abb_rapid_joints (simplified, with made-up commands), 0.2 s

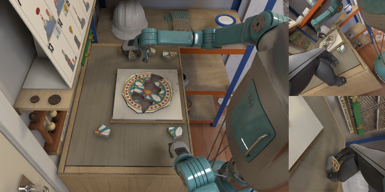R joints 24 43 -13 90 8 -77 20, 502 -524 28, -15 -42 -89, 94 -33 -1, 44, tips 15 16 125, 21 74 125, 4 76 125. L joints 50 45 -59 126 69 -68 -10, 349 82 87, 0 0 -100, -19 98 0, 50, tips 15 -14 125, 21 -79 126, 4 -79 125. Torso joints 362. Base. Camera 479 389 842, -3 -62 -79, -100 3 1
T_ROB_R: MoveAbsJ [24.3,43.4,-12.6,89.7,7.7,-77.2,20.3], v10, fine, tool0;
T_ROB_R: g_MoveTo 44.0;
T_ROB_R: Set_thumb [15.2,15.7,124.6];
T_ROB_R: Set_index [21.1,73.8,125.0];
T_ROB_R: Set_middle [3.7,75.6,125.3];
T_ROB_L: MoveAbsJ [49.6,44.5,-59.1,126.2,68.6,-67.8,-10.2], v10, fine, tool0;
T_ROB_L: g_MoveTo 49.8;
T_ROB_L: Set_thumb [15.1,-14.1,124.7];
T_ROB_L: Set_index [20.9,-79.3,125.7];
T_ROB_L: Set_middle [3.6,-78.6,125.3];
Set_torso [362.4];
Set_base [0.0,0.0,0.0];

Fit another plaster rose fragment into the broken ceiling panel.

T_ROB_R: g_MoveTo 29.0;
T_ROB_R: Set_thumb [15.3,24.1,123.8];
T_ROB_R: Set_index [21.0,69.3,124.3];
T_ROB_R: Set_middle [3.7,71.1,124.7];
T_ROB_L: g_MoveTo 50.1;
T_ROB_L: Set_thumb [15.2,-14.2,124.7];
T_ROB_L: Set_index [20.8,-79.8,125.6];
